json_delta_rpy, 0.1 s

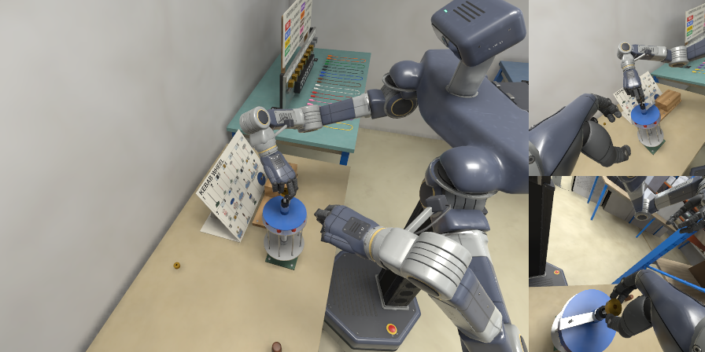R 450 58 1099, -4 1 -100, -60 80 3, 25, tips 15 26 124, 23 66 125, 6 66 125, -10 42 56, -22 42 51. L 333 292 1237, 0 -42 -91, -79 55 -25, 50, tips 14 -14 124, 24 -79 126, 6 -80 125, -10 -40 66, -21 -39 60. Base. Camera 460 648 1753, 6 -71 -71, -100 -5 -4

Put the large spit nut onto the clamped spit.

{"right": {"position": {"x": 0.5, "y": 0.6, "z": -0.8}, "grip": 0.10, "ring": {"ring_x": -0.3, "ring_y": 1.1, "ring_z": -1.1}}}
